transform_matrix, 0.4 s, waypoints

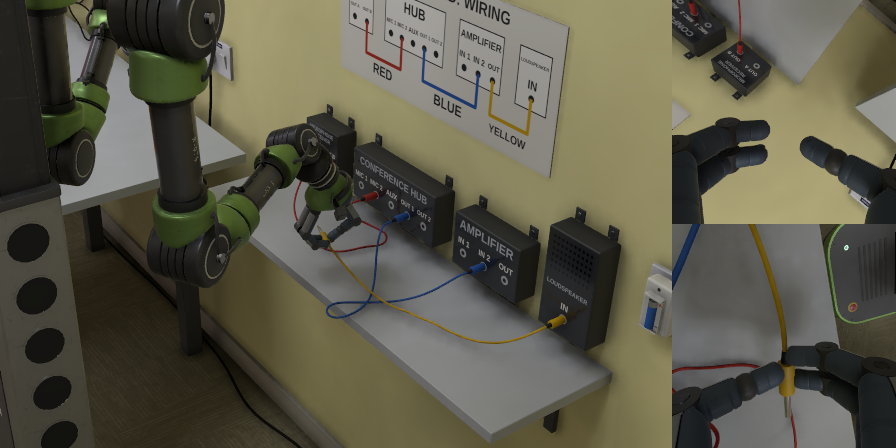R 462 -44 48, 1 5 -100, -98 21 0, 3, tips 0 -8 124, 12 10 129, -12 13 131. L 412 393 256, 72 -22 -66, -23 82 -53, 24, tips 0 22 129, 12 -20 131, -12 -20 131. Base. Camera -494 -1432 1070, 50 71 -50, 82 -57 1
right matrix: -0.209 -0.978 0.011 0.462 -0.977 0.209 0.049 -0.044 -0.051 0.000 -0.999 0.048; gripper: 0.003; thumb: 0.000 -0.008 0.124; index: 0.012 0.010 0.129; middle: -0.012 0.013 0.131
left matrix: -0.654 -0.231 0.720 0.412 -0.531 0.818 -0.220 0.393 -0.539 -0.526 -0.658 0.256; gripper: 0.024; thumb: 0.000 0.022 0.129; index: 0.012 -0.020 0.131; middle: -0.012 -0.020 0.131
base: 0.000 0.000 0.000

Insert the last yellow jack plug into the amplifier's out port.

right matrix: -0.539 -0.840 -0.068 0.476 -0.835 0.522 0.173 -0.119 -0.109 0.150 -0.983 0.122; gripper: 0.000; thumb: 0.000 0.010 0.111; index: 0.012 -0.008 0.117; middle: -0.012 -0.009 0.116
left gripper: 0.025; thumb: 0.000 0.021 0.129; middle: -0.012 -0.020 0.130
